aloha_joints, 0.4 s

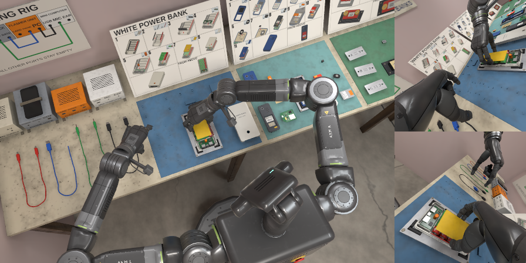R joints 105 21 -101 89 113 -47 -30, 490 56 44, 1 0 -100, 1 100 0, 56, tips 15 9 124, 24 80 126, 6 80 125, -10 41 65, -21 39 58. L joints 130 80 -123 119 97 -34 -4, 484 266 101, 20 -17 -97, -74 62 -26, 50, tips 15 -3 125, 16 -91 125, 7 -44 74, -10 -40 66, -22 -39 59. Torso joints 187. Base. Camera 55 209 1279, 32 -10 -94, -34 -94 -1
[2.273, 1.388, -2.143, 2.076, 1.691, -0.589, -0.069, 0.52, 0.015, -0.003, 0.125, 0.016, -0.091, 0.125, 0.007, -0.044, 0.074, -0.010, -0.040, 0.066, -0.022, -0.039, 0.059, 1.825, 0.358, -1.757, 1.551, 1.966, -0.827, -0.523, 0.58, 0.015, 0.009, 0.124, 0.024, 0.080, 0.126, 0.006, 0.080, 0.125, -0.010, 0.041, 0.065, -0.021, 0.039, 0.058, 0.187, 0.000, 0.000, 0.000]

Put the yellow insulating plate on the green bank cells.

[2.273, 1.387, -2.143, 2.076, 1.692, -0.589, -0.069, 0.52, 0.015, -0.003, 0.125, 0.016, -0.091, 0.125, 0.007, -0.044, 0.073, -0.010, -0.040, 0.065, -0.021, -0.039, 0.059, 1.822, 0.358, -1.758, 1.551, 1.963, -0.826, -0.523, 0.60, 0.015, 0.008, 0.124, 0.024, 0.082, 0.126, 0.006, 0.081, 0.125, -0.010, 0.041, 0.065, -0.021, 0.039, 0.059, 0.187, 0.000, 0.000, 0.000]
